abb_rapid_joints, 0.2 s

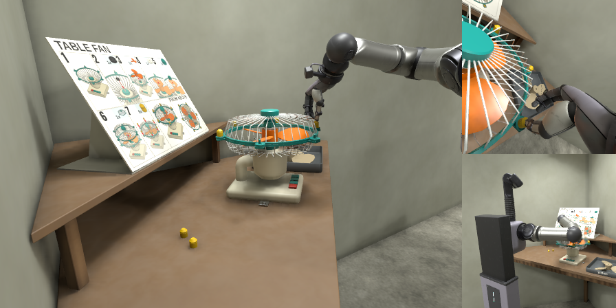R joints 149 89 43 137 -117 -106 100, 373 -318 964, 1 1 -100, 50 -87 -1, 21, tips 12 23 103, 20 56 105, 5 57 105, -9 34 55. Torso joints 714. Base. Camera 349 540 1096, 30 -92 -27, -95 -30 -4
MoveAbsJ [148.7,89.4,43.1,136.5,-117.4,-106.0,100.0], vmax, fine, tool0;
g_MoveTo 21.4;
Set_thumb [12.5,22.5,103.4];
Set_index [20.1,56.3,105.1];
Set_middle [5.4,56.9,105.3];
Set_ring [-8.6,33.8,55.1];
Set_torso [714.3];
Set_base [0.0,0.0,0.0];

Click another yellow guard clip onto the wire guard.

MoveAbsJ [146.9,89.6,41.1,136.5,-119.7,-104.5,100.6], vmax, fine, tool0;
g_MoveTo 21.6;
Set_thumb [13.0,22.5,104.1];
Set_index [20.2,55.9,105.1];
Set_middle [5.3,56.6,105.7];
Set_ring [-8.6,33.8,55.0];
Set_torso [712.7];
Set_base [0.0,-0.1,0.0];
